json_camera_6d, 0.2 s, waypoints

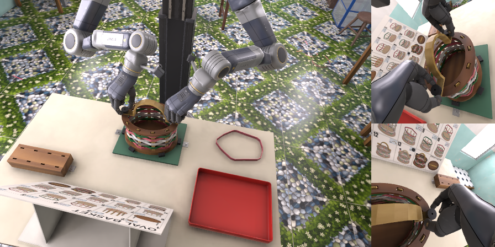R -212 -51 878, -7 63 77, -69 53 -49, 13, tips 16 27 124, 15 66 125, 6 43 74, -10 40 65, -22 39 59. L -33 -18 869, -7 63 77, 89 -30 34, 12, tips 15 -28 124, 15 -66 125, 6 -43 73, -10 -40 66, -21 -39 59. Base. Camera 813, 7 -63 -77
{"right": {"position": [-0.212, -0.051, 0.878], "rotation": [0.724, 0.564, -0.398, -0.687, 0.533, -0.494], "gripper": 0.013, "thumb": [0.016, 0.027, 0.124], "index": [0.015, 0.066, 0.125], "middle": [0.006, 0.043, 0.074], "ring": [-0.010, 0.040, 0.065], "little": [-0.022, 0.039, 0.059]}, "left": {"position": [-0.033, -0.018, 0.869], "rotation": [-0.446, -0.711, 0.543, 0.892, -0.303, 0.336], "gripper": 0.012, "thumb": [0.015, -0.028, 0.124], "index": [0.015, -0.066, 0.125], "middle": [0.006, -0.043, 0.073], "ring": [-0.010, -0.040, 0.066], "little": [-0.021, -0.039, 0.059]}, "base": [0.000, 0.000, 0.000]}

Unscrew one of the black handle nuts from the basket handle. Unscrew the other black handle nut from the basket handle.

{"right": {"position": [-0.212, -0.050, 0.878], "rotation": [0.823, 0.476, -0.310, -0.564, 0.613, -0.553], "gripper": 0.000, "thumb": [0.017, 0.040, 0.121], "index": [0.017, 0.055, 0.122], "middle": [0.006, 0.043, 0.070], "ring": [-0.010, 0.040, 0.063], "little": [-0.021, 0.040, 0.057]}, "left": {"position": [-0.034, -0.018, 0.868], "rotation": [-0.576, -0.658, 0.486, 0.814, -0.410, 0.411], "gripper": 0.000, "thumb": [0.016, -0.034, 0.122], "index": [0.017, -0.059, 0.123], "middle": [0.006, -0.044, 0.072], "ring": [-0.010, -0.040, 0.064], "little": [-0.021, -0.039, 0.058]}, "base": [0.000, 0.000, 0.000]}
